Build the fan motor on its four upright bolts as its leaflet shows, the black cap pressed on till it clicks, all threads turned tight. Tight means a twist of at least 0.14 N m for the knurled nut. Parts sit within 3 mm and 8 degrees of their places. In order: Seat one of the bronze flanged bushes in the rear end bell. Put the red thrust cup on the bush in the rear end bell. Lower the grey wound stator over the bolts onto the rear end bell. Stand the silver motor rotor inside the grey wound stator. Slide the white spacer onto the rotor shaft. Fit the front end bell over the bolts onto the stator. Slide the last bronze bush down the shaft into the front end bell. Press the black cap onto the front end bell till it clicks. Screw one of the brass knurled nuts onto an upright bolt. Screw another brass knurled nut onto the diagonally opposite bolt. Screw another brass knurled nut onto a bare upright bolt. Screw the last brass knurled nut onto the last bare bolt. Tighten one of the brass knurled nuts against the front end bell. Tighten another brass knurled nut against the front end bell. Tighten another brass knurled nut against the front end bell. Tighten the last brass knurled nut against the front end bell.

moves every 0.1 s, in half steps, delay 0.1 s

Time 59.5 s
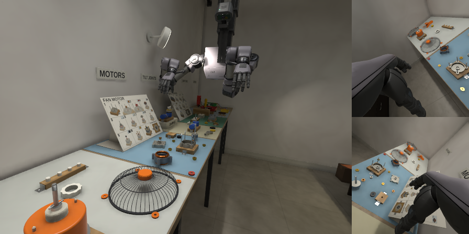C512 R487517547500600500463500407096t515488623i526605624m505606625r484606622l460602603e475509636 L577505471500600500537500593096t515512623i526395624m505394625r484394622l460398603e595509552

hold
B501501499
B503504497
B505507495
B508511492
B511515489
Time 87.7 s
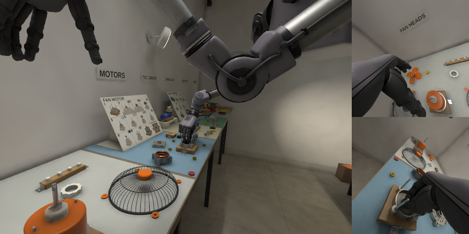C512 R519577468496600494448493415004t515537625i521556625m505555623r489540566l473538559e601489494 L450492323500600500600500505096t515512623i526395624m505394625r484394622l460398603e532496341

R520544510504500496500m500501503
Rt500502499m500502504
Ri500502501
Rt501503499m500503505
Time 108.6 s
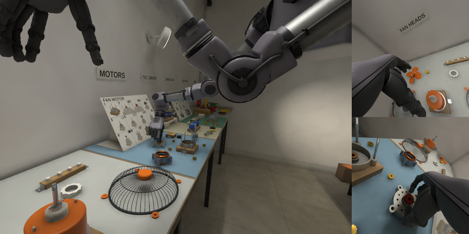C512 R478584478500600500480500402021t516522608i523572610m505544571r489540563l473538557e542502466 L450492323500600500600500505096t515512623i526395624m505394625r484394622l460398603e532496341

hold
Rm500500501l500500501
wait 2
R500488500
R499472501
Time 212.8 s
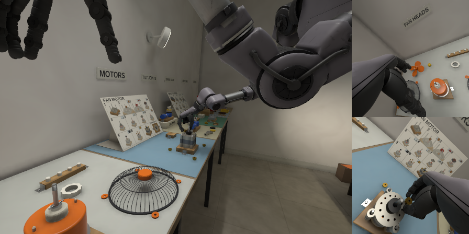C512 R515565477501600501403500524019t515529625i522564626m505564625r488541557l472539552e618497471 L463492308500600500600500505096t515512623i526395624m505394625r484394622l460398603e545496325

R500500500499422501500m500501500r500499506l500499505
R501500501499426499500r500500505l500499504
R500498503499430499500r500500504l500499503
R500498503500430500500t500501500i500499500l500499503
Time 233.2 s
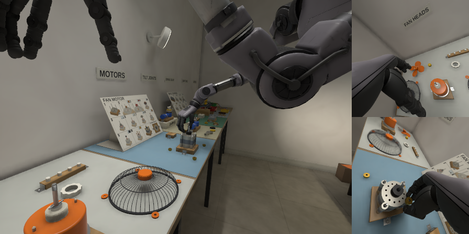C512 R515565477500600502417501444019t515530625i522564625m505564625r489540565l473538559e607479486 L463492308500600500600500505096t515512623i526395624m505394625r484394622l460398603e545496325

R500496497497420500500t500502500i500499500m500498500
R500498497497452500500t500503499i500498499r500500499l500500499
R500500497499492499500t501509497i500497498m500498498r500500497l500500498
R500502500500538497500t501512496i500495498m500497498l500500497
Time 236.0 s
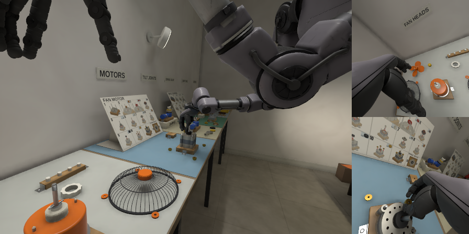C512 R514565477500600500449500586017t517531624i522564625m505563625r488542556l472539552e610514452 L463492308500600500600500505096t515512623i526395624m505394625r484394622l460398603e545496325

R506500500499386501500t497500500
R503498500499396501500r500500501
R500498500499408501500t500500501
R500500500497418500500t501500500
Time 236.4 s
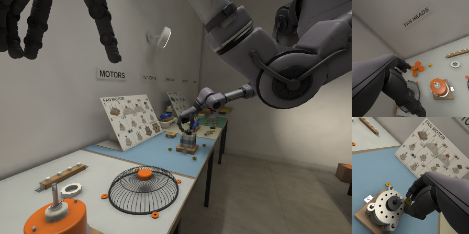C512 R515565477500600501401500513018t514531624i522563625m505563625r488542556l472539552e617493475 L463492308500600500600500505096t515512623i526395624m505394625r484394622l460398603e545496325

R501500501497424500500t501499500r500499501l500499501
R500498503497430500500i500501500r500499502l500499503
R500500503500432500500r500499503l500499503
R500498503500430500500t500502500m500498500r500499508l500499507
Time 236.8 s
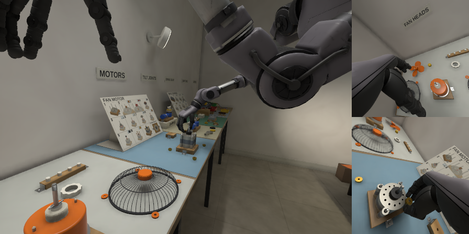C512 R515565477500600501406500465018t515530624i522563625m505563625r488541558l473539553e610480485 L463492308500600500600500505096t515512623i526395624m505394625r484394622l460398603e545496325

R500498500499418499500t500504500i500501500m500496500
R499496499499414499500
R500496497497440500500t500501500m500500499l500500501
Rt500504499i500497500m500499499r500500499l500500499
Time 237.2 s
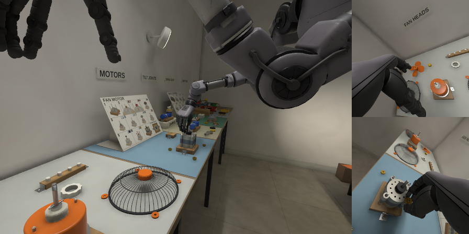C512 R515565477499600501445500416016t515532624i522565625m505561625r489540566l473538559e600483484 L463492308500600500600500505096t515512623i526395624m505394625r484394622l460398603e545496325

R501500501500526497500t501511497i500495499m500497498r500500497l500500497
R500502500501566499500t500506498i500497499m500497499
R500502500500582500500i500498500m500496499r500500497l500500497
R501500499499578501500t501505499i500497500m500495499r500500497l500500498
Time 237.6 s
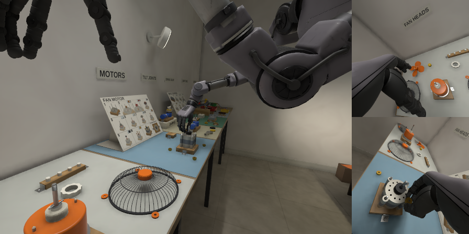C512 R515565477501600501425501434013t515534624i522563625m505562625r489540563l473538557e602481485 L463492308500600500600500505096t515512623i526395624m505394625r484394622l460398603e545496325

R500500497500570503500t501507498i500495499m500494498l500500498
R500500497500568503500t501509498i500494498r500500497l500500498
R498500496499574501500t501510497m500494498l500501498
R497500497499578501500t502512496i500494498m500493497r500501497l500501498
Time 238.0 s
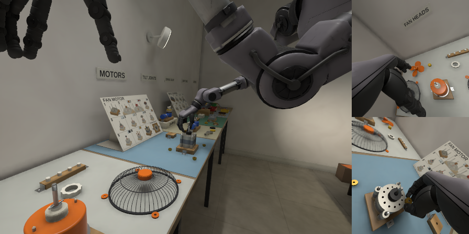C512 R515565477501600500402500481012t515534624i522562625m505561625r489541559l473538554e612481484 L463492308500600500600500505096t515512623i526395624m505394625r484394622l460398603e545496325

R499500499501584501500l500501498
R499500499501598501500r500501498l500501498
R497498500501606501500r500501499
R496498502501614501500
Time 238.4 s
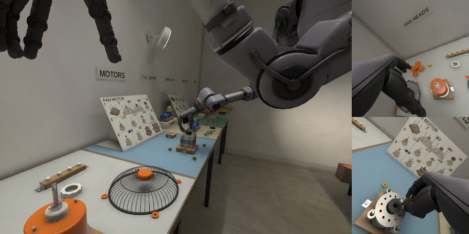C512 R515565477500600499407501536012t515534624i522562625m505560625r488542557l473539552e618497472 L463492308500600500600500505096t515512623i526395624m505394625r484394622l460398603e545496325

R496498502503616500500
R496498502503612500500
R496498502501612499500t502508498i500497499m500497499l500501500
R497498503501614499500t501502500i500499500m500499500l500501500
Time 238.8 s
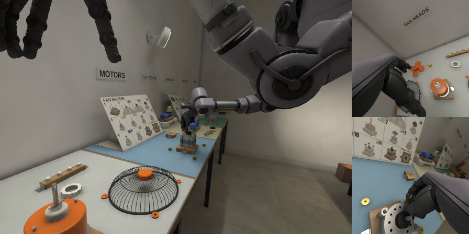C512 R515565477499600499464500593012t515533624i522561624m505559624r488542556l472539551e607516449 L463492308500600500600500505096t515512623i526395624m505394625r484394622l460398603e545496325

R499498501501600499500t500500499i500501500m500501500l500499500
R499498501501558499500t501500500i500502500m500501500l500499500
R500498500501518499500m500501499
Rt501500500
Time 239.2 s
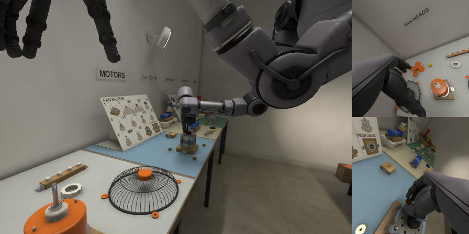C512 R514565477499600500531500595016t515531624i522562625m505561625r488542556l472539551e589520439 L463492308500600500600500505096t515512623i526395624m505394625r484394622l460398603e545496325

Rm500501500
R499500501t500500499
hold
R500500500500468500500
R500500500500422500500t499501500
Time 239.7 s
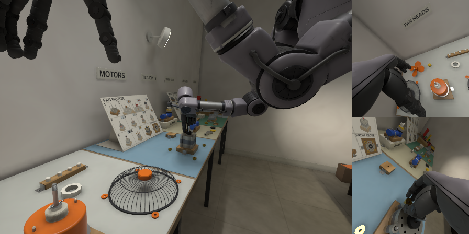C512 R515565477500600500531500595017t515531624i522563625m505562625r488542556l472539551e588520439 L463492308500600500600500505096t515512623i526395624m505394625r484394622l460398603e545496325

R504502501500396500500
R503500500500388500500
R501498499501386501500t500501500
R503500500500388500500
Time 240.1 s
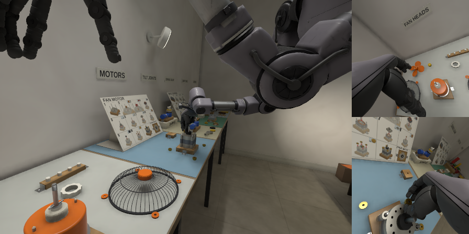C512 R514565477500600500463500593017t515531624i522563625m505562625r488542556l472539551e606516449 L463492308500600500600500505096t515512623i526395624m505394625r484394622l460398603e545496325

R506502500499388501500
R503500500499390501500
R501498499499398501500t499501500
R500498500497410500500i500499500
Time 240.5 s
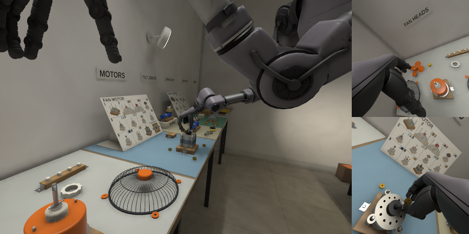C512 R515565477500600501407500536017t515531624i522563625m505562625r488542556l472539551e618498471 L463492308500600500600500505096t515512623i526395624m505394625r484394622l460398603e545496325

R501500501497420500500
R501500501497426500500
R501500501500430500500t501500500
R500498503500432500500
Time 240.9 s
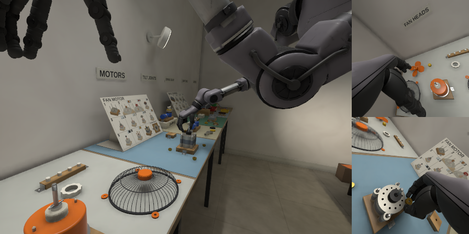C512 R515565477500600501403500475016t514531624i522563625m505562625r488542556l472539551e612482484 L463492308500600500600500505096t515512623i526395624m505394625r484394622l460398603e545496325

R500498503499428499500t501502501i500502501m500501501r500498510l500499508
R501498501499418499500t500502500i500500501m500499500
R501498499499418499500t501508498i500497499m500497499r500499506l500499505
R500498497499448499500t501513495i499492497m500493497r500500497l500501498
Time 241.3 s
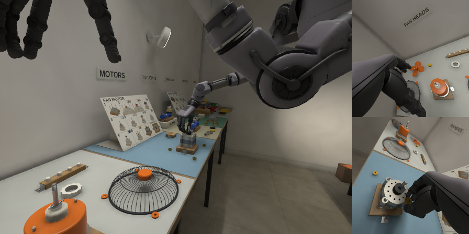C512 R515565477500600501431501428016t515533624i522564626m505563625r489540564l473538557e602481485 L463492308500600500600500505096t515512623i526395624m505394625r484394622l460398603e545496325

R499500499499486499500t501513495m500493497r500500497l500500498
R500500500500536500500i500495499m500494498r500500497l500500498
R500500500501574499500t500512496r500500497l500500498
R500500500500582500500t500508498i500498500m500497499
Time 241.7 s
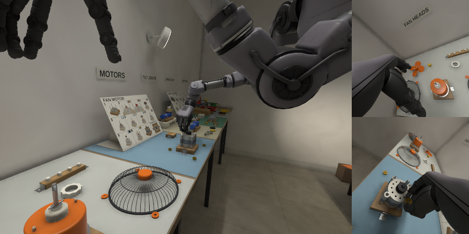C512 R515565477500600500439500420012t515534623i522561624m505561624r489540562l473538556e600483484 L463492308500600500600500505096t515512623i526395624m505394625r484394622l460398603e545496325

R499500499499576501500t501509498i500496499m500495498r500501497l500500498
R499500499500570503500t502511497m500494498r500501497l500501498
R499500499501570501500t502513496i500495499l500501498
R497500500500574500500r500501498l500501498
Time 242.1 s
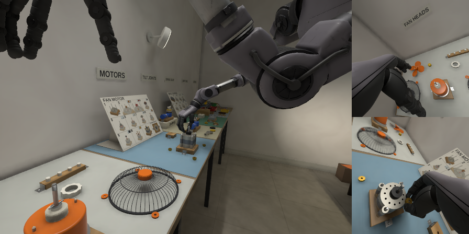C512 R515565477500600500408500460012t514534624i522561625m505562625r488541559l473538554e610479485 L463492308500600500600500505096t515512623i526395624m505394625r484394622l460398603e545496325

R497500500499578501500m500492497l500501498
R497500500501588501500t503513496r500501499
R496500502501600501500
R496500502501606501500
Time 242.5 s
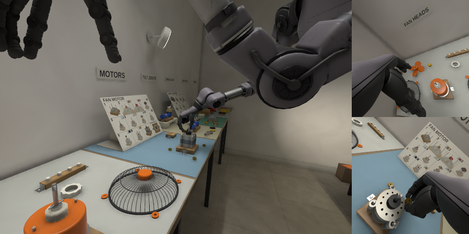C512 R515565476500600500403500523012t513534624i522561625m505561625r488542556l472540551e617493475 L463492308500600500600500505096t515512623i526395624m505394625r484394622l460398603e545496325

R497500503501610501500
R497500503501608499500t505514495m500494497r500501500
R496500502501606499500t505512496m500496498
R494500500501608499500t502505499i500498499m500499500r500500501
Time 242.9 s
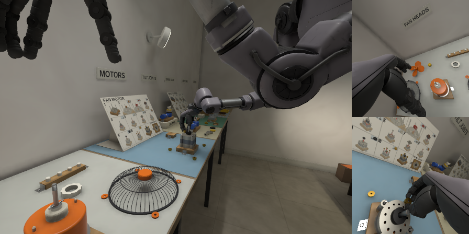C512 R515565477499600500440500580012t513534624i522561625m505559625r488542556l472540551e611513454 L463492308500600500600500505096t515512623i526395624m505394625r484394622l460398603e545496325

R494498500501604499500t501500500i500499500m500502501r500499500
R494498500501570499500t501500500i500501500m500503501
R496500502500530497500t502500500
Rt501500500i500502500m500501500
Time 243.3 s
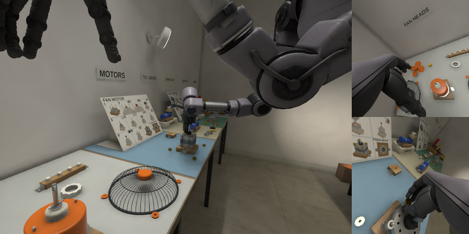C512 R514565477499600501515500599015t512532624i522562625m505561625r488542556l472540551e593520440 L463492308500600500600500505096t515512623i526395624m505394625r484394622l460398603e545496325

Rt501498500i500502500m500502500
R500498500
R500484500
R501468501r500499502l500499502
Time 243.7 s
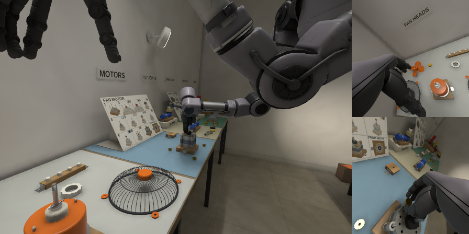C512 R514565477500600500518500598018t513530624i522564625m505562625r488542556l472540551e591520440 L463492308500600500600500505096t515512623i526395624m505394625r484394622l460398603e545496325

R510452504500496500500t501496500i500504500m500504500r500499505l500499504
R523446504500490500500t502494500i501506500m500507500r500498507l501498505
R549460509500480500500r500498506l500498505
R570482512500470500500r500499505l500499504
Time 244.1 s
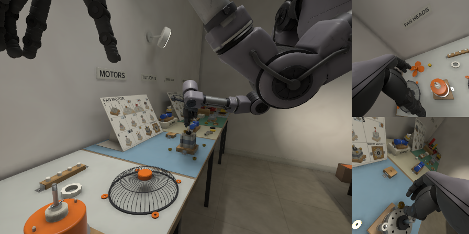C512 R517555477500600501514500599025t514527624i522567625m505567625r489541560l473539554e595518445 L463492308500600500600500505096t515512623i526395624m505394625r484394622l460398603e545496325

R583506515500464500500t500498500l500500503
R583522512500464500500
R576544511499466499500r500500501l500500501
R566568510499472499500
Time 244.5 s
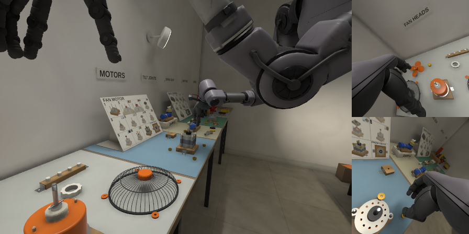C512 R533555480499600501490499599032t515523624i523570625m505570625r489540565l473538559e619505462 L463492308500600500600500505096t515512623i526395624m505394625r484394622l460398603e545496325

R554580508499478501500
R541580505499482501500
R529566504500486500500
R519548503500492500500
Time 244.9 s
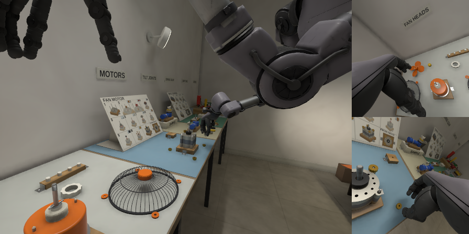C512 R544569482500600500473500596032t515523624i523570625m505570625r489540566l473538559e632500462 L463492308500600500600500505096t515512623i526395624m505394625r484394622l460398603e545496325

R510526501500496500500
hold
hold
hold
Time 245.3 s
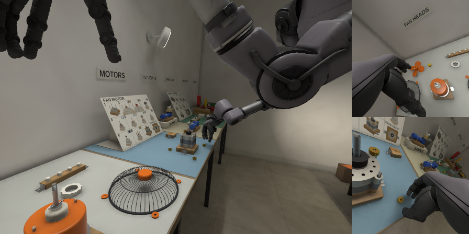C512 R548578482500600500468500595032t515523624i523570625m505570625r489540566l473538559e634501458 L463492308500600500600500505096t515512623i526395624m505394625r484394622l460398603e545496325

hold
hold
R499498501
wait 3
R489512503
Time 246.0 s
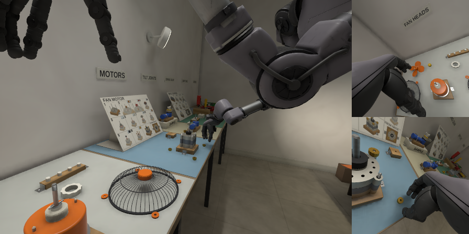C512 R548577482500600500468500595032t515523624i523570625m505570625r489540566l473538559e634501459 L463492308500600500600500505096t515512623i526395624m505394625r484394622l460398603e545496325

R478526507
R479530505
R486530504500502500500t500501500i500498500m500499500
R495528503i500499500m500501500
